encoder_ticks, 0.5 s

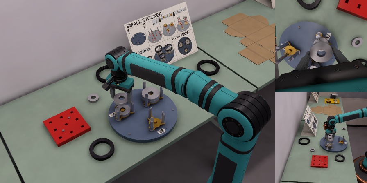R joints -31 -4 107 0 77 70, 529 285 932, 0 0 -100, 63 78 0, 71. Camera -428 429 1899, 70 -16 -69, -24 -97 -2
1692,2000,3267,2048,2924,2849,71

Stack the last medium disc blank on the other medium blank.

1693,2003,3285,2048,2902,2848,61
